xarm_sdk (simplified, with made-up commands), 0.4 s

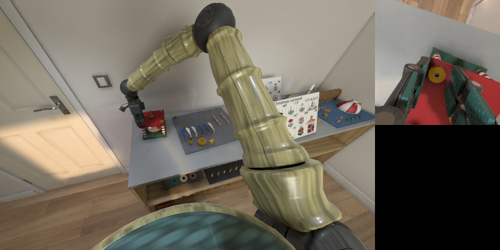R 806 38 961, 1 -1 -100, 100 -9 1, 36. Base. Head -21 42. Camera 129 -30 1488, 69 -26 -68, -35 -94 0
arm.set_servo_cartesian([805.6, 37.9, 961.4, 179.2, 0.3, 84.9])
arm.set_gripper_position(271)
base.move(0.0, 0.0, 0.0)
head.move(-20.6, 42.5)

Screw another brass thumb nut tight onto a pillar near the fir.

arm.set_servo_cartesian([803.5, -8.9, 1020.9, 179.4, 0.1, 103.3])
arm.set_gripper_position(301)
